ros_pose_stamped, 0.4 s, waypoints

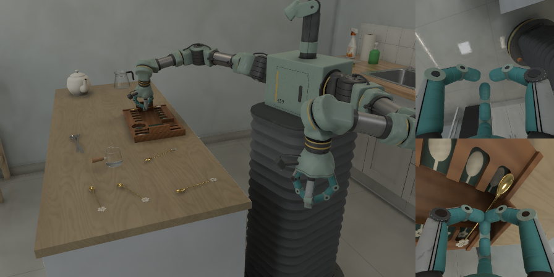R 381 -731 1004, -7 -35 -93, -25 -90 36, 0, tips 0 -9 132, 6 4 133, -6 4 132. L 449 406 1083, 0 0 -100, 0 -100 0, 17, tips 0 16 133, 14 -8 133, -14 -8 133. Base. Camera 1084 877 1598, -51 -75 -41, -82 57 -1
right_pose: {position: {x: 0.3813, y: -0.7310, z: 1.0044}, orientation: {x: 0.974, y: -0.131, z: -0.011, w: 0.183}}
right_gripper: {position: 0.0003}
right_thumb: {thumb_x: 0.0000, thumb_y: -0.0094, thumb_z: 0.1320}
right_index: {index_x: 0.0064, index_y: 0.0041, index_z: 0.1326}
right_middle: {middle_x: -0.0064, middle_y: 0.0038, middle_z: 0.1323}
left_pose: {position: {x: 0.4489, y: 0.4063, z: 1.0826}, orientation: {x: 1.000, y: 0.002, z: -0.001, w: 0.001}}
left_gripper: {position: 0.0167}
left_thumb: {thumb_x: 0.0000, thumb_y: 0.0165, thumb_z: 0.1326}
left_index: {index_x: 0.0140, index_y: -0.0079, index_z: 0.1327}
left_middle: {middle_x: -0.0143, middle_y: -0.0081, middle_z: 0.1329}
base: {forward: 0.0000, left: 0.0000, turn_left: 0.000}

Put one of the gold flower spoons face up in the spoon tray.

right_pose: {position: {x: 0.3813, y: -0.7302, z: 1.0018}, orientation: {x: 0.974, y: -0.131, z: -0.009, w: 0.182}}
right_gripper: {position: 0.0005}
right_thumb: {thumb_x: 0.0000, thumb_y: -0.0070, thumb_z: 0.1304}
right_index: {index_x: 0.0018, index_y: 0.0015, index_z: 0.1289}
right_middle: {middle_x: -0.0028, middle_y: 0.0020, middle_z: 0.1294}
left_pose: {position: {x: 0.4495, y: 0.4065, z: 1.0818}, orientation: {x: 1.000, y: 0.002, z: -0.001, w: 0.002}}
left_gripper: {position: 0.0170}
left_thumb: {thumb_x: 0.0000, thumb_y: 0.0160, thumb_z: 0.1328}
left_index: {index_x: 0.0140, index_y: -0.0078, index_z: 0.1331}
left_middle: {middle_x: -0.0142, middle_y: -0.0080, middle_z: 0.1330}
